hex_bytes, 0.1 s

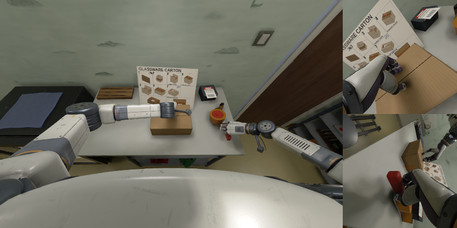R 357 681 316, -1 87 50, -100 0 -3, 18, tips 15 33 123, 21 65 125, 4 67 125, -13 67 122, -28 65 109. L 10 626 402, 1 100 1, -13 1 -99, 35, tips 15 -23 124, 21 -73 125, 4 -74 125, -12 -76 122, -28 -78 109. Base. Head 0 57. Camera 747, 0 84 54, 100 0 0

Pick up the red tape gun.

76880078C800800800F8580080080080080080080080080080080080080080080080080080080080080094C800800800800800800800800800800800800800800800800800800800800
